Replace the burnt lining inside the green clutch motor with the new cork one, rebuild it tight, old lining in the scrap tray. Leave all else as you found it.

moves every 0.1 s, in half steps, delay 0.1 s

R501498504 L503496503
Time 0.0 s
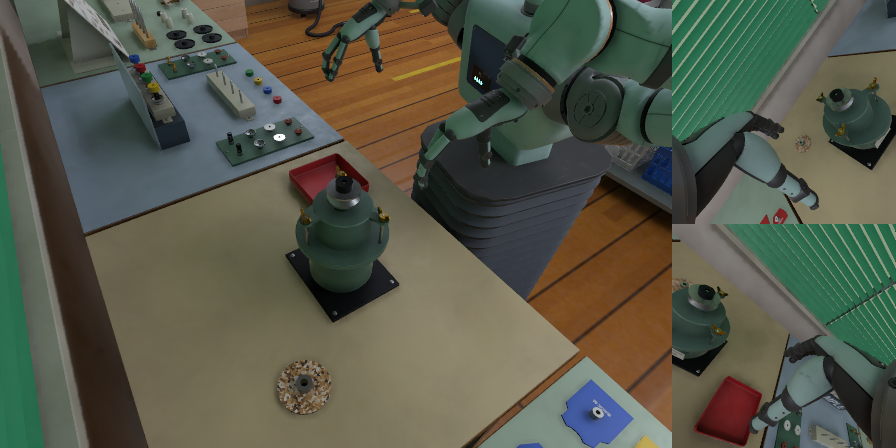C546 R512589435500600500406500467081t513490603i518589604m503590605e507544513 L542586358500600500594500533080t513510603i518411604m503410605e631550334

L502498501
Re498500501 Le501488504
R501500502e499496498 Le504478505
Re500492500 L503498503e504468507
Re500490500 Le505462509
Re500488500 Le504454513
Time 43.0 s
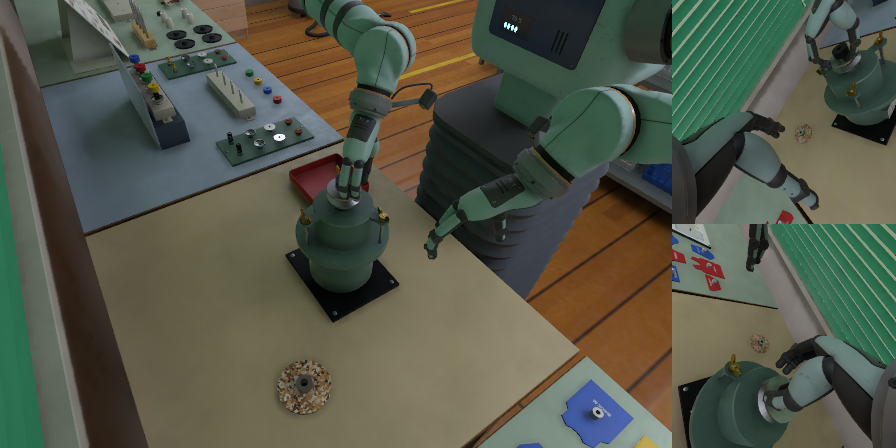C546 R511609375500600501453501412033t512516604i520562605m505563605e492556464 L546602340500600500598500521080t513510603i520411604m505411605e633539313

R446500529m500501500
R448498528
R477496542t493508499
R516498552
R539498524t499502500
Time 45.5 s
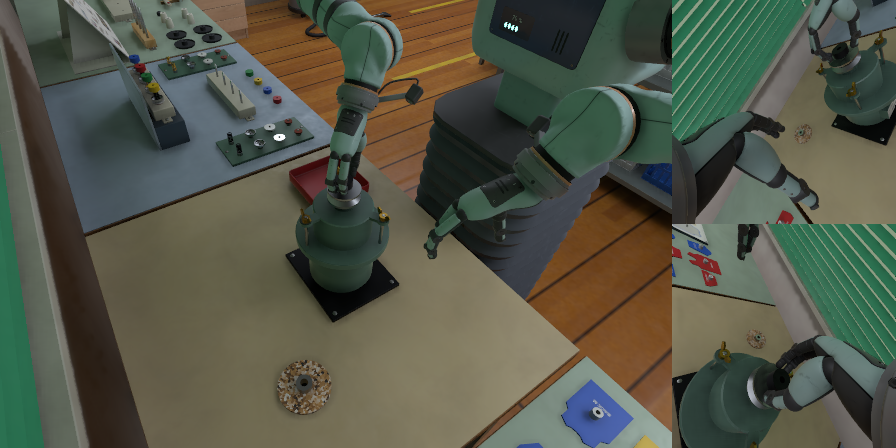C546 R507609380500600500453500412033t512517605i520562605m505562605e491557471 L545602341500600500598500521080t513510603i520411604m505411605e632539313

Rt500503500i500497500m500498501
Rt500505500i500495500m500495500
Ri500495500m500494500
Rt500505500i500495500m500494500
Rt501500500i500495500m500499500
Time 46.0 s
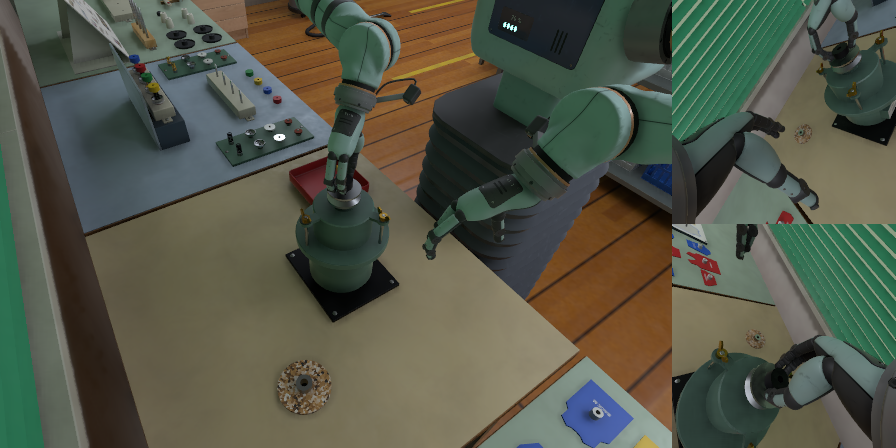C546 R506609380500600500453500412026t512520605i520558605m506558606e491557471 L545602340500600500598500521080t513510603i520411604m505411605e632539313

Rt500502500i500499500m500498499
Rt501508498i499498499m500496498
Rt501514496i499495498m500493497
hold
Rt501512497
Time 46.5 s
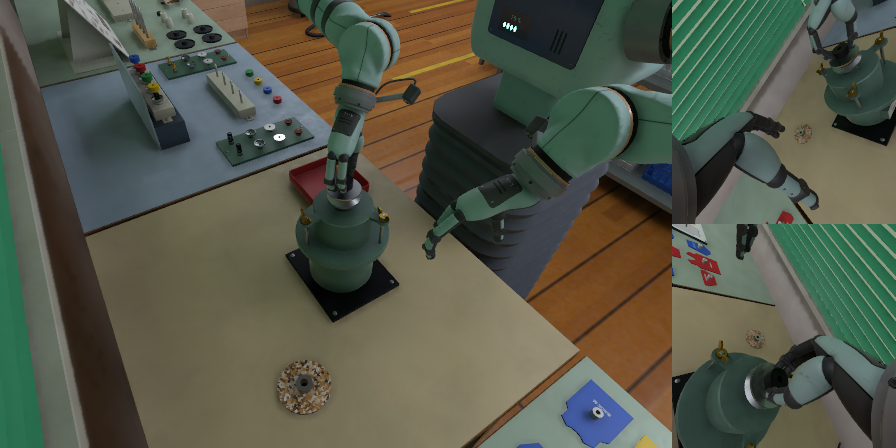C546 R506609380500600500453500412023t513521604i520557605m506556605e491557471 L545602340500600500598500521080t513510603i520411604m505411605e632539313

Ri499494499
Rm499494498
hold
R501496502500498500500
R501496502500484500500
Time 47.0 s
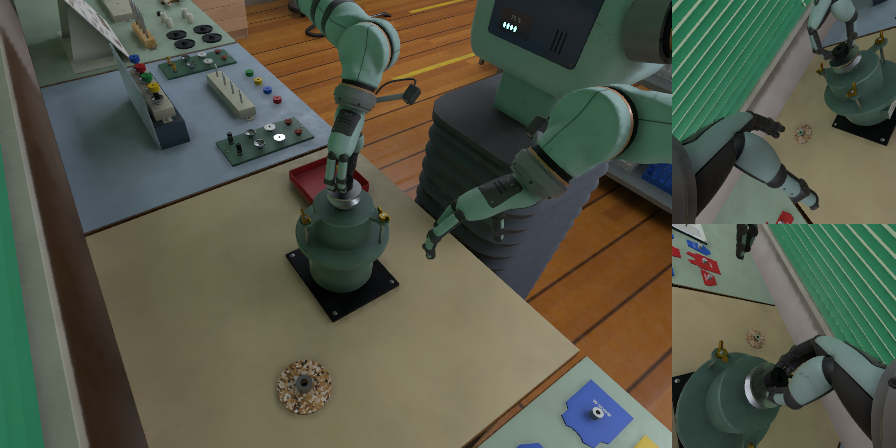C546 R506609380500600500453500412022t513521604i520557605m505556605e491557471 L545602340500600500598500521080t513510603i520411604m505411605e632539313

R501496502498470501500
R501496504498460499500
R501496504500460500500
R501494502500474500500
Rt500513497
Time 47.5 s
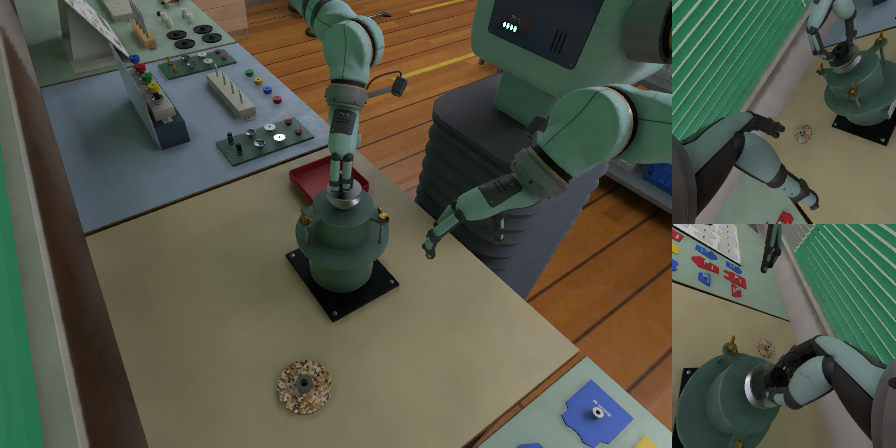C546 R506609380500600500479500402022t513521604i520556605m505556605e490557474 L545602340500600500598500521080t513510603i520411604m505411605e632539313

R501494502
R501492504
Rt501512497
R501496502
hold
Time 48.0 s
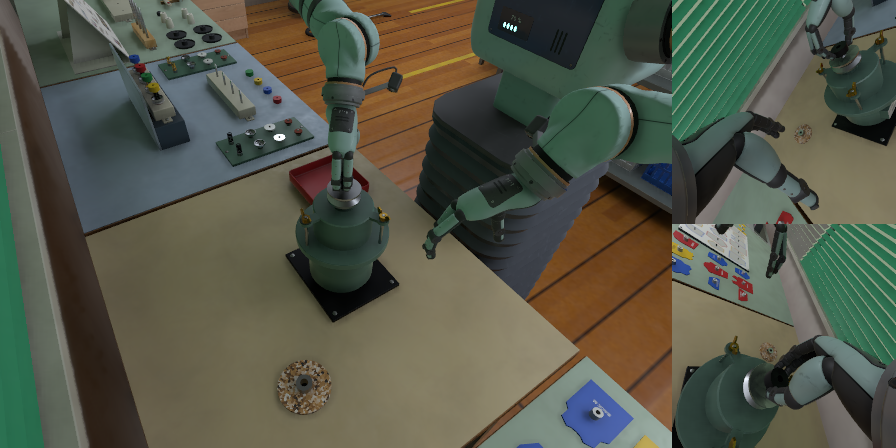C546 R506608380500600500483500401022t512522604i520556605m505556605e490557475 L545602340500600500598500521080t513510603i520411604m505411605e632539313

hold
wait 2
R501496504
hold
hold
R504478505 L483498520500502500500t500498501i500505501m500503500
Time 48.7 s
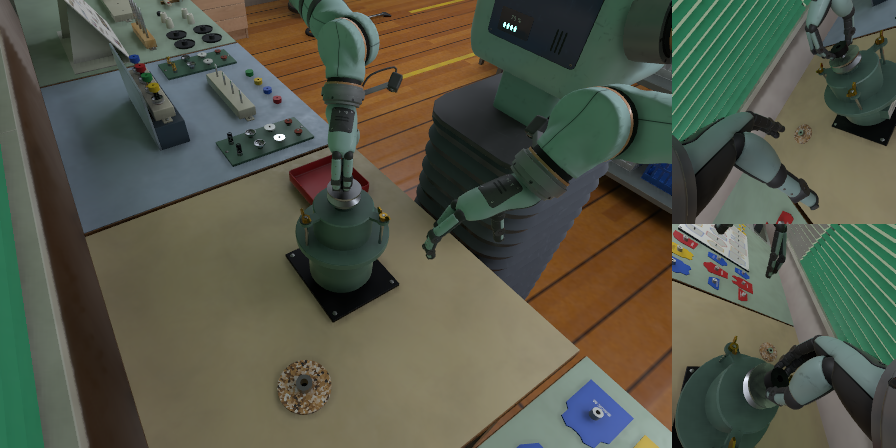C546 R506608380500600500483500401022t512522604i520556605m505556605e490557475 L545602340500600500598500521080t513510603i520411604m505411605e632539313

R507462510500502500500e497468503 L462498541500506500500t500496501i500508501m500505500
R520470525500504500500 L445500559500508500500t500495501m500505500
R534488542500504500500t501514497i499493498 L434500570498508501500t500495501m500505500
R547516557500506500500t501516496i499492498m500493498 L430500578498508501500m500505500
R556542567500508500500i499491497 L430500578501510502500t500497500
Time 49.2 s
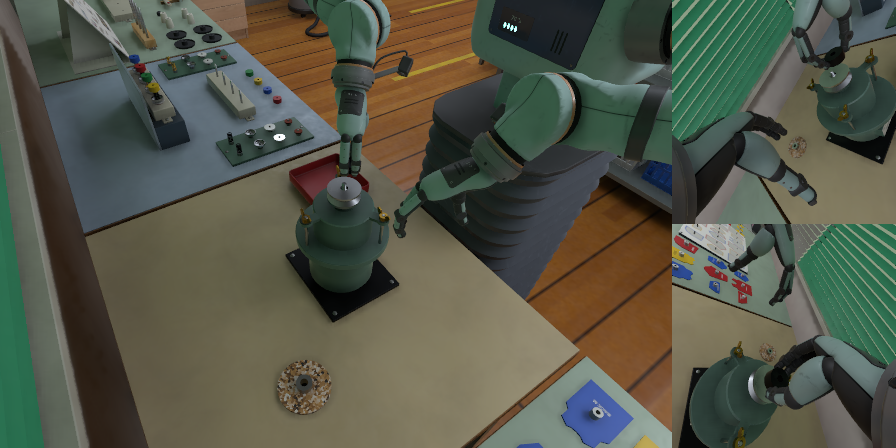C546 R510603385500600500481500402022t512522604i520556605m505556605e489552478 L534603351501600500599499516076t513506604i520419605m505416605e616543313

R557558564500508500500 L431500577501510502500t500497500m500502500
R555568558502508499500 L431498575501508502500t500498500i500503500m500502500
R549578552502508499500 L432500573501508502500t500484502i500510501m500509500
R544584547500508500500t502514496i499493498m500494498 L437502567501508502500t500499500i500501500m500501500e422508545
R539588540500508500500t502511497i499494498m500495498 L453500552501506502500t500502499i500497500m500498500
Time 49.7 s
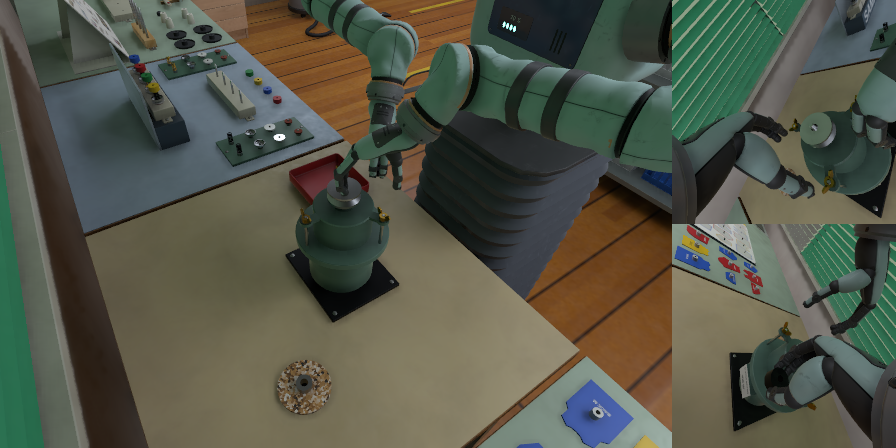C546 R525620401500600500473500404022t511522604i520556605m505556605e490565485 L514603372501600500600499508065t513500606i520423606m505422605e590548322

R534592536502508499500 L471498534501504502500m500495500
R530596531500508500500t502512497 L486496517
R526598523500508500500t501514496i499493498m500494498
R518598518500508500500t501516496i499492498m500493498e536562514 Lt500501500
R512594511500506500500t501517495e534550509
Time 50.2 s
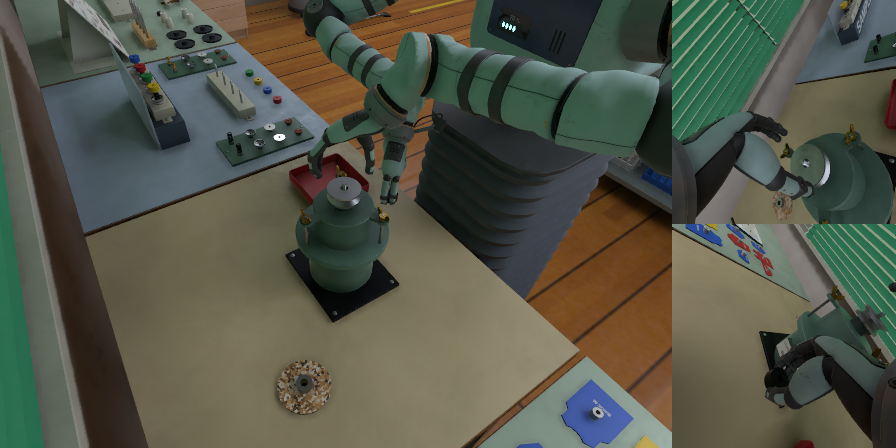C546 R533647410500600500465500406022t512521604i520556605m505556605e499587492 L506604381500600500600500505069t513501605i520420606m505420605e581548328

R506576506500504500500e528540504
R503556503500504500500i499491498e520528498
R502536501
R502518499t502512497i499493498m500494498
R500506500t501504499i499498499m500498499
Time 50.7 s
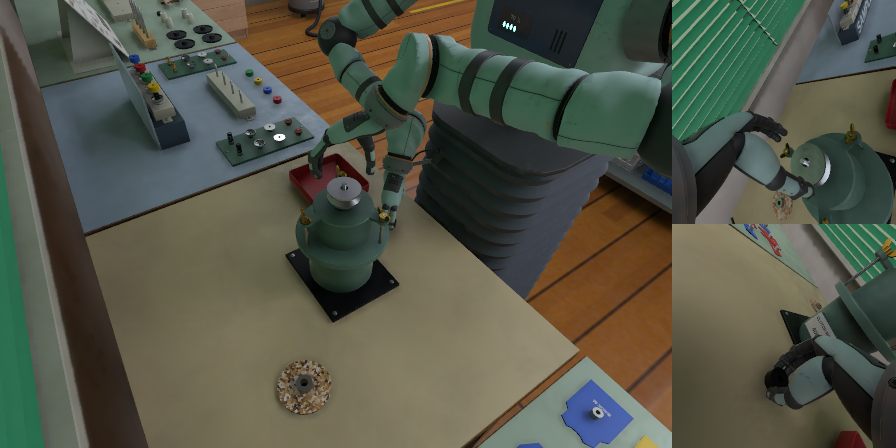C546 R534667412501600500461501408022t511522604i520556605m505556606e505597493 L506604380500600501600500505069t513502605i520420606m505420605e581548328

Rt500499500i500501500m500501500
Rt500499500i500502500m500502500
Rt500499500i500502500m500502500
Rt500498500i500503500m500503500
Rt500495500i500505500m500506500
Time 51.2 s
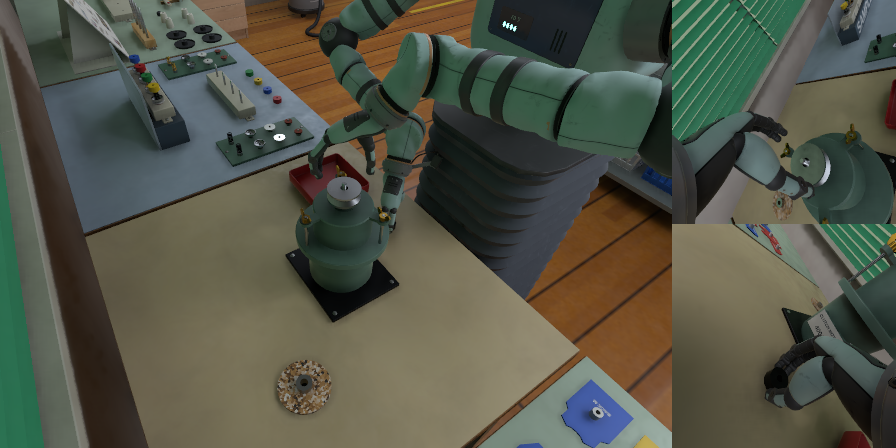C546 R534668412500600500461501408026t512520604i520558605m505558606e506598493 L506604380500600501600500505069t513502605i520420606m505420605e581548328

Rt500494500i500505500m500506500
R502498501t501496500
Ri500502500
Rt501499500
hold
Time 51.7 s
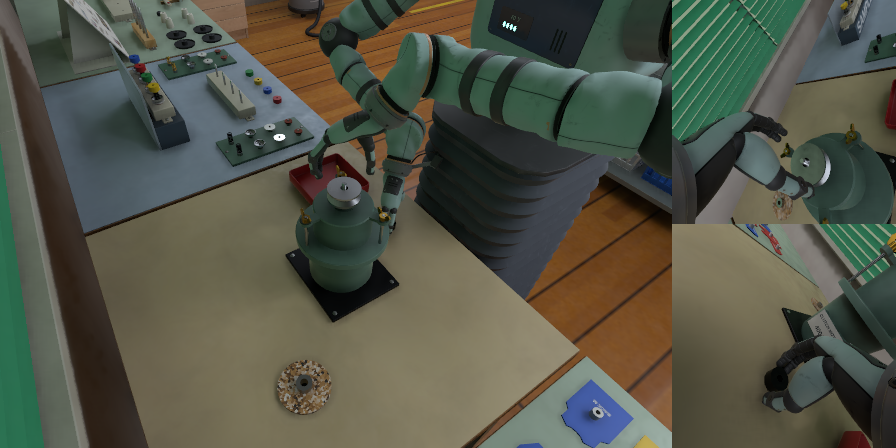C546 R534668412500600500461500408037t513514604i520564605m505564605e506598493 L506604380500600501600500505069t513502605i520420606m505420605e581548328

hold
Rm501501500
R502496499
hold
R502492501
R502482501
R500474500m499500500
R500470500
R502470501
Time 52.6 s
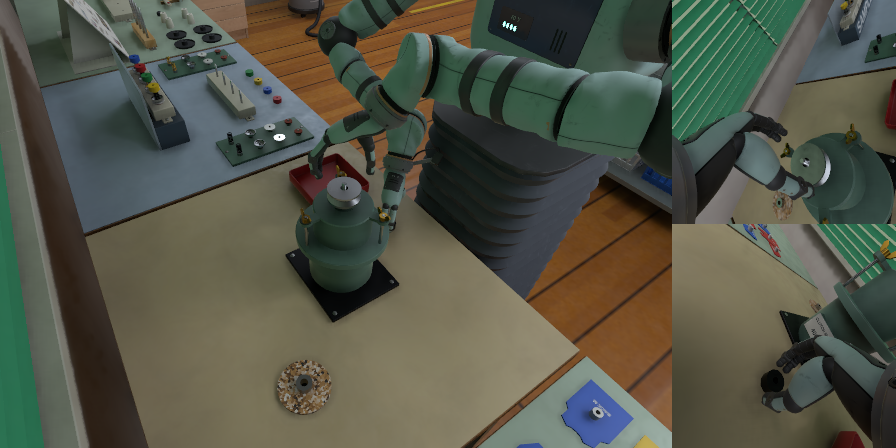C546 R534665412500600500461500408038t513514604i520564605m506565605e505597493 L506604380500600501600500505069t513502605i520420606m505420605e581548328

R502480501
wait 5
R502498499
hold
R502498499
hold
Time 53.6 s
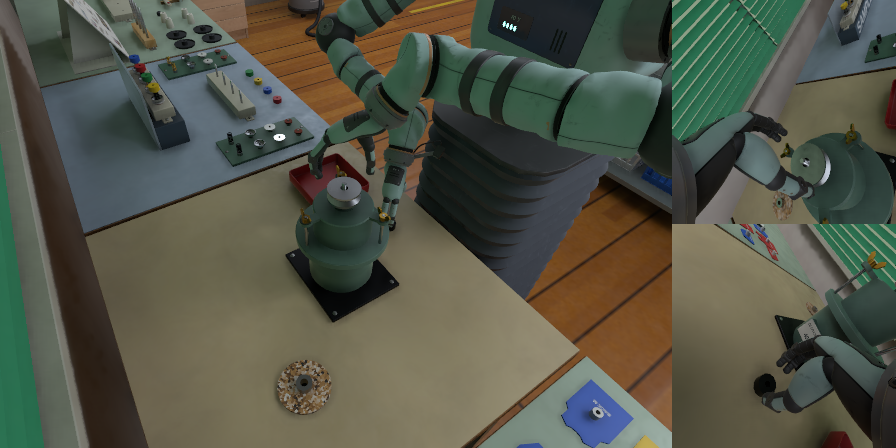C546 R534661412500600500461501408038t513514604i520564605m505565605e504596493 L506604380500600501600500505069t513502605i520420606m505420605e581548328

hold
L502512501498502501500
L502528501
L502538501
L502540501
L502528499
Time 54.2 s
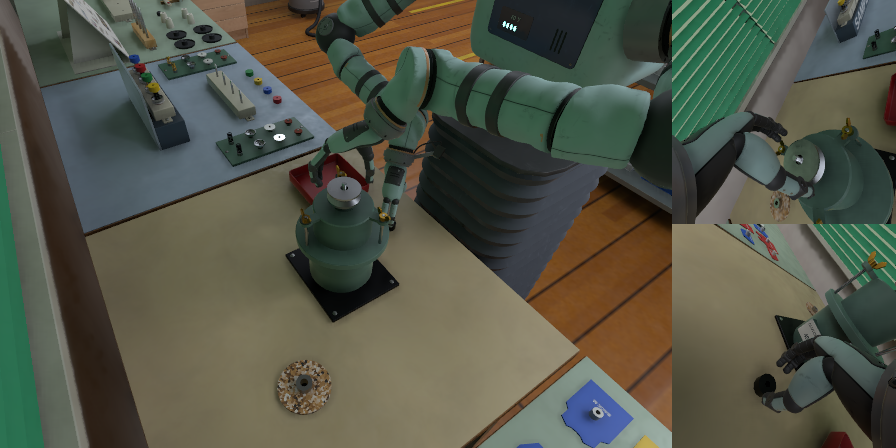C546 R534661412500600500461501408038t513514604i520564605m505565605e504596493 L506610380500600500600500504069t513502605i520420606m505420605e581552328

L502516499500500500500
L502506501
hold
hold
Lt500498500i500502500m500503500
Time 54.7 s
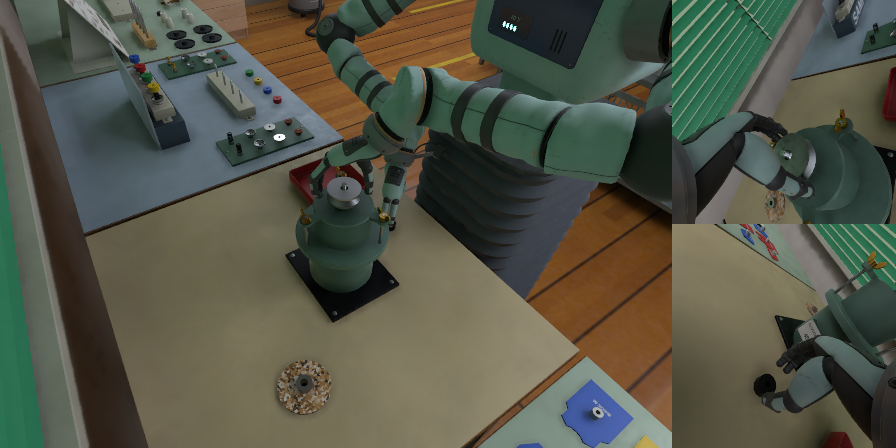C546 R534661412500600500461501408038t513514604i520564605m505565605e504596493 L506614380500600500600500504069t513502605i520420606m505420605e581555328

Lt500496500i500504500m500505500
Lm500505500
Lt500496500i500504500m500505500
Lt500496500i500504500m500505500
Li500504500m500505500
Lt500496500i500504500m500505500
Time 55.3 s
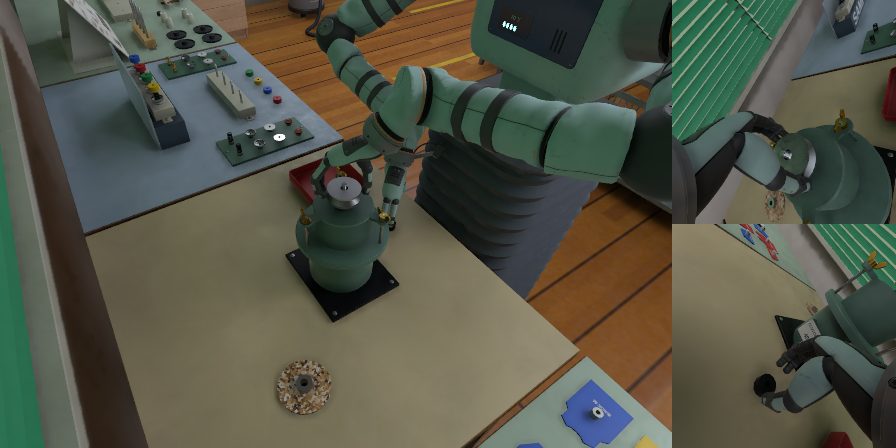C546 R534661412500600500461501408038t513514604i520564605m505565605e504596493 L506614380500600500600500504057t513496605i520426606m505427605e581555328

Li500504500m500505500
Lt500501500i500504500m501500500
Li500500499m500499500
Lt500493500i500502500m500503499
Lt501484499i500505500m500508499
Lt501479498i499509500m500511498
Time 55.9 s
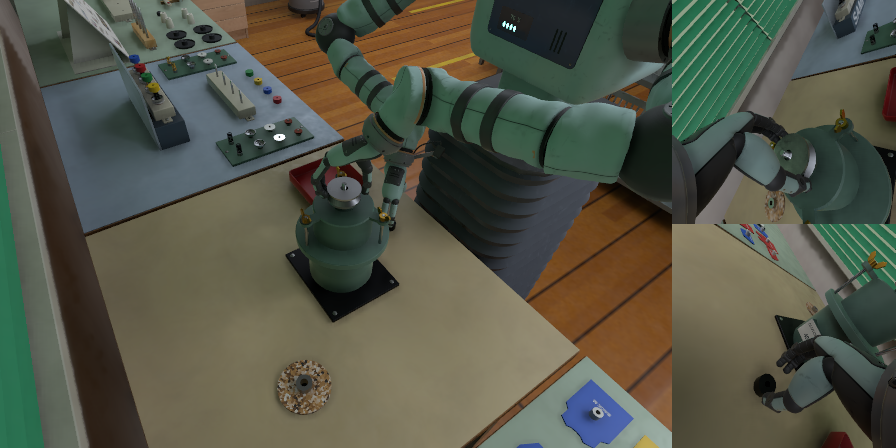C546 R534661412500600500461501408038t513514604i520564605m505565605e504596493 L506614380500600500600500504054t513496605i520429605m505429605e581555328

Li499509499
Lt501480498i499511499m500512498
hold
hold
Rt504502500i500504500
Rt525514498i501517499m500510501
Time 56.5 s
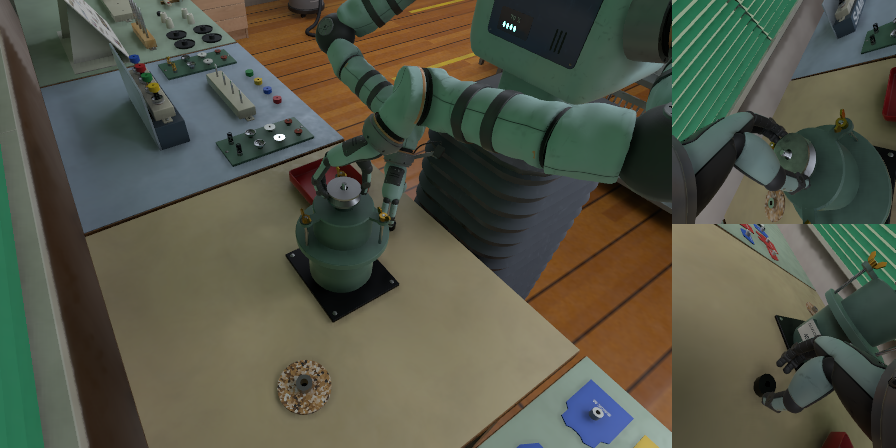C546 R534661412500600500461501408038t513514604i520564605m505565605e504596493 L506614380500600500600500504051t513494605i520430605m505431605e581555328

Rt541532488i502535493m500528501
Rt541549474i502545482m499548493
Rt518556463i501539478m499547485
Rt494547467i500520485m499531484
Rt487529478i500508493m499515489
